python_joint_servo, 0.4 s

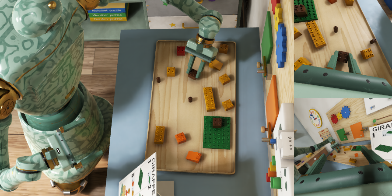R joints 18 31 20 142 -106 77 -38, 443 -178 978, 48 88 -7, 86 -48 -17, 110. L joints 54 57 -36 89 -111 100 -106, 537 306 752, -1 -61 -79, -100 3 -1, 30. Torso joints 165. Base. Camera 1046 -554 2356, -33 37 -87, 84 53 -10
right.servo_j([0.310, 0.533, 0.345, 2.480, -1.851, 1.352, -0.667])
right.gripper.move(0.110)
left.servo_j([0.943, 0.998, -0.629, 1.548, -1.932, 1.750, -1.850])
left.gripper.move(0.030)
torso.move(0.165)
base.move(0.000, 0.000, 0.000)

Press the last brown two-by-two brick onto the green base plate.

right.servo_j([0.311, 0.533, 0.345, 2.481, -1.851, 1.353, -0.666])
left.servo_j([1.119, 0.851, -0.654, 1.499, -2.054, 1.821, -1.683])
left.gripper.move(0.000)
